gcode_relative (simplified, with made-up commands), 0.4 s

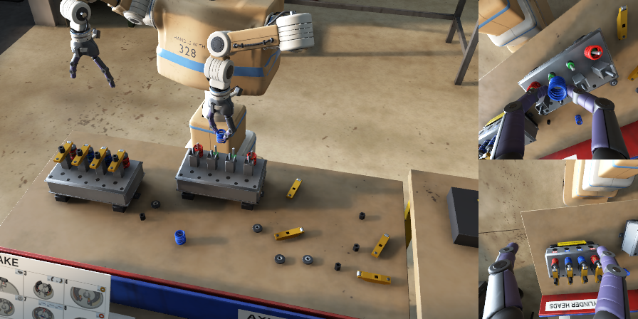R 324 -306 299, 0 0 -100, 0 100 0, 126, tips 0 -74 146, 0 74 147. L 331 149 206, 0 0 -100, 38 92 0, 25, tips 0 20 146, 0 -22 146. Base. Camera 1366 585 1142, -69 -25 -68, -35 94 1

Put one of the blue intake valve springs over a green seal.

T1 G91 G1 X-0.1 Y-0.2 Z0.0
T2 G91 G1 X2.8 Y-18.2 Z-8.6 A0.1 B-0.1 C0.3 S10.6
